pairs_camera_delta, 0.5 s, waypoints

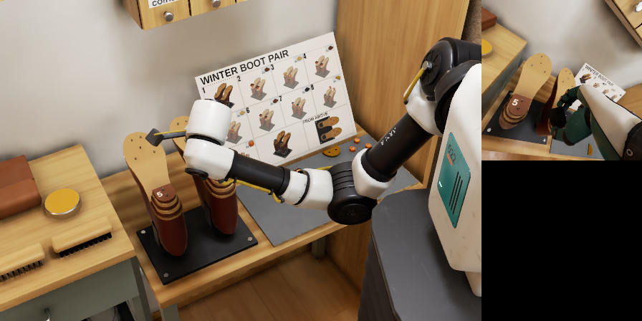R -86 10 1307, 5 74 68, -24 -65 72, 41, tips 14 18 124, 24 74 125, 6 74 125, -10 41 61, -21 40 55. Base. Camera 1912, -4 -73 -68

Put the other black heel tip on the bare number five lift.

position x=-79 y=+30 z=-3 rotation rx=+1.5 ry=+20.2 rz=+19.4 grip=-15 thumb thumb_x=+1 thumb_y=+5 thumb_z=+0 index index_x=+0 index_y=-2 index_z=+0 middle middle_x=+0 middle_y=-1 middle_z=+0 ring ring_x=+0 ring_y=+0 ring_z=+0 little little_x=+0 little_y=+0 little_z=+0 | base forward=+0 left=+0 turn_left=+0.0
